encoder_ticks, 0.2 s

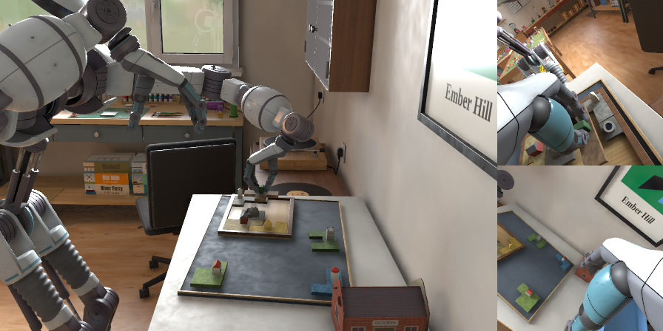R joints 95 82 -36 137 -89 88 -140, 483 -308 449, 0 0 -100, 97 25 0, 119, tips 21 -14 152, 30 130 154, 6 130 155. L joints 103 47 -94 89 111 -105 -134, 627 277 89, -1 -1 -100, 100 4 -1, 11, tips 21 -43 152, 33 -74 154, 8 -74 154. Torso joints 481. Camera 820 -1334 716, -14 94 -32, 99 15 1
3128,2977,1634,3606,1031,3050,458,119,21,-14,152,30,130,154,6,130,155,3220,2578,974,3063,3306,858,527,11,21,-43,152,33,-74,154,8,-74,154,481

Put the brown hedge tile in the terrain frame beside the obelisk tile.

3132,2976,1636,3607,1034,3053,459,119,21,-14,152,30,130,154,6,130,155,3212,2575,962,3058,3293,871,520,0,23,-58,147,32,-66,151,8,-66,151,479
